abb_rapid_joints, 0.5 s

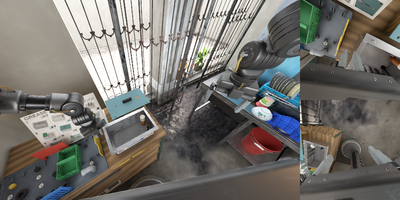R joints 145 54 -126 139 -75 28 -156, 359 -351 462, 0 0 -100, -58 -81 0, 110. L joints 91 35 -124 111 -58 -11 16, 449 265 169, 1 0 -100, 55 -83 1, 17. Torso joints 925. Base. Camera 128 -12 799, 66 -10 -74, -15 -99 0
T_ROB_R: MoveAbsJ [145.0,54.1,-126.3,138.6,-74.8,27.8,-156.2], vmax, fine, tool0;
T_ROB_R: g_MoveTo 110.0;
T_ROB_L: MoveAbsJ [91.2,35.1,-124.1,111.2,-57.7,-10.8,16.3], vmax, fine, tool0;
T_ROB_L: g_MoveTo 17.3;
Set_torso [925.0];
Set_base [0.0,0.0,0.0];

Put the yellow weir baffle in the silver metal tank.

T_ROB_R: MoveAbsJ [144.9,54.1,-126.3,138.6,-74.8,27.7,-156.1], vmax, fine, tool0;
T_ROB_L: MoveAbsJ [88.7,41.6,-123.3,112.3,-58.1,-13.6,0.3], vmax, fine, tool0;
